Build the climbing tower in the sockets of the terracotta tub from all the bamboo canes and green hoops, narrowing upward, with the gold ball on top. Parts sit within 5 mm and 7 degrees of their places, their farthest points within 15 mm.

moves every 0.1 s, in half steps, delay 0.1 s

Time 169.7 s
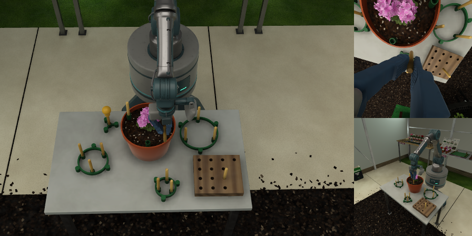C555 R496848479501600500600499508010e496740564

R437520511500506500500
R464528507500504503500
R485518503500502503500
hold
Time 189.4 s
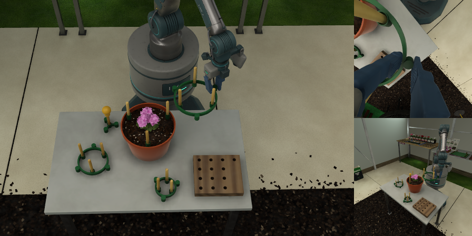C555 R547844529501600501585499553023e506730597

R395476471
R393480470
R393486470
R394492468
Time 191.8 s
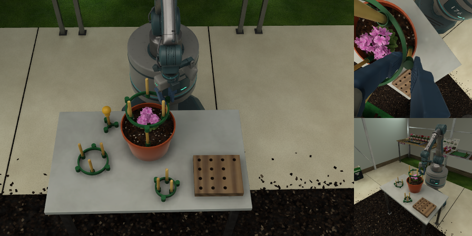C555 R502850518499600500585500552023e497730594

R500528503
R500522503
hold
hold
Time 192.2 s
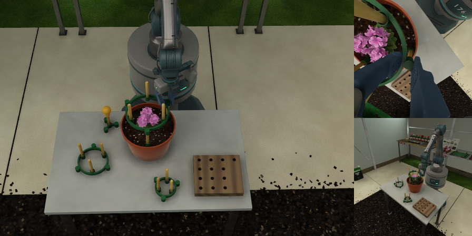C555 R502855518499600500585501552023e497730591

hold
R500504503
R500502503500500500515
hold
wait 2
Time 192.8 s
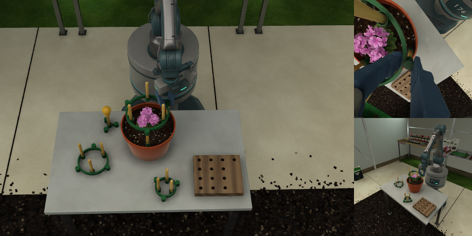C555 R502855518499600500585501552029e497730590

R500500503
R503492505
R509486508
R508488506
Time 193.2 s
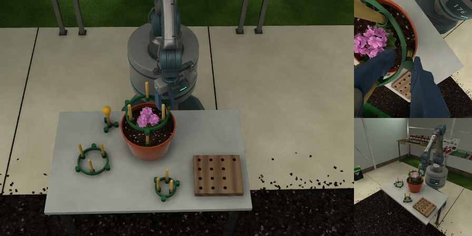C555 R502855518499600500585501552038e497730591

hold
hold
hold
R500500503
R500492503e500492500
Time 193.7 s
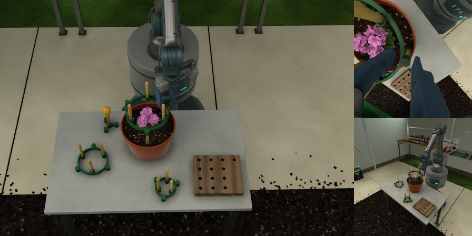C555 R503853519499600500585501552038e497730593

R502478501e500478500
R502462501e500462500
R500450503e500454503
R500444503e499452507
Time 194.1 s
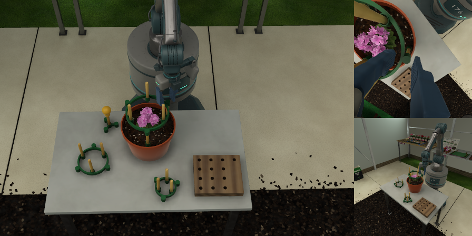C555 R503849519499600500585501552038e497726593

R499450502e500454503
R499456502e500456500
R500458503e501456498
R500456503e500456500
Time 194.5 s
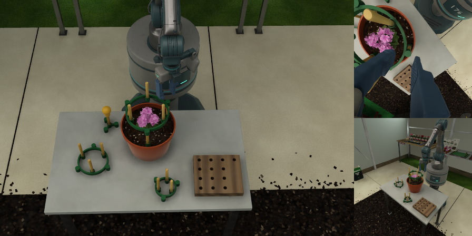C555 R503838519499600500585501552038e497716594

R500458503e501456498
R500462503e500456497
R500470503e500458490
Re501472493
